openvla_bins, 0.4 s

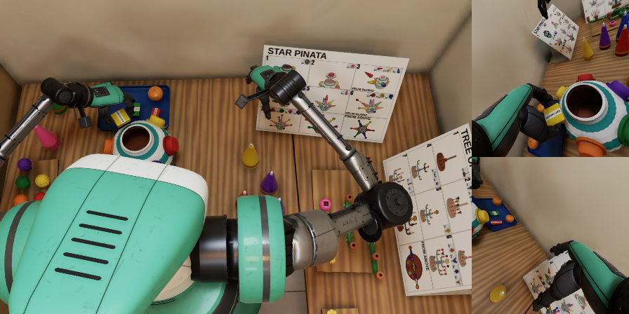R 63 -161 1161, 1 38 92, -36 -86 36, 96, tips 15 -12 123, 23 106 124, 6 106 125, -10 40 66, -21 39 60. L -331 -118 1243, 3 43 90, -83 52 -21, 37, tips 16 -20 124, 24 -72 125, 7 -72 125, -10 -43 56, -22 -42 51. Base. Camera 1312, 0 -38 -92

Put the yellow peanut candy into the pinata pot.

128 128 128 128 128 128 255 128 128 128 128 128 128 128 128 128 128 128 128 128 128 128 157 161 105 138 130 149 60 128 128 128 128 128 128 128 128 128 128 128 128 128 128 128 128 128 128
